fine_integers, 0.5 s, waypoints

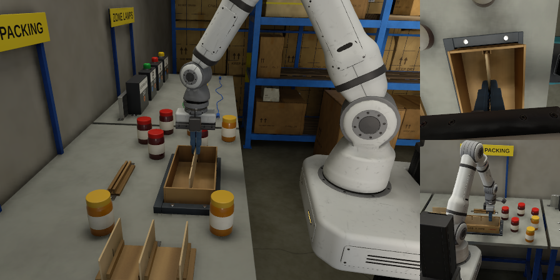R 474 -110 79, 0 -1 -100, -99 -11 0, 2. Base. Camera 313 702 479, 13 -90 -41, -99 -16 2
47393,-10963,7921,23359,-20856,128,207,0,0,0

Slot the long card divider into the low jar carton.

47464,-10996,5167,23451,-20942,35,11,17,0,0
